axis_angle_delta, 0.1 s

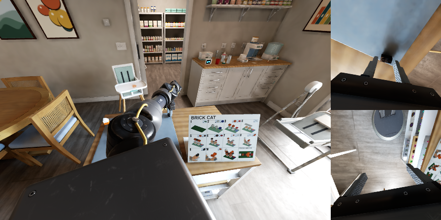R 364 -129 369, 0 0 -100, 0 100 0, 110. L 414 766 38, 0 0 -100, 1 100 0, 44. Base. Head 67 39. Camera 83 80 690, 30 72 -63, 92 -39 0

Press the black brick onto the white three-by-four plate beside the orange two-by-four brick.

right position: 0.0 0.0 0.0
left position: 0.0 0.0 -0.9; rotation: 0.96 -0.27 -0.01 0.1
base: 0.0 0.0 0.0
